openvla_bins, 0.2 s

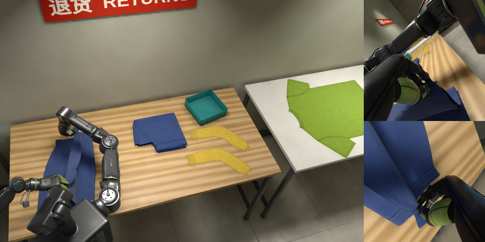R -641 65 1922, 36 20 91, -84 49 22, 0, tips 18 45 122, 22 60 126, 5 56 125, -12 52 122, -28 54 109. L -583 349 1614, 38 48 79, -88 46 14, 0, tips 15 -47 121, 24 -57 126, 3 -55 125, -13 -51 122, -28 -53 109. Base. Camera 1673, 8 -64 -77

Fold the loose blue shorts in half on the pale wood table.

126 129 129 130 129 127 0 128 128 128 128 128 128 128 128 128 128 128 128 128 128 128 125 130 129 129 130 127 0 128 128 128 128 128 128 128 128 128 128 128 128 128 128 128 128 128 128
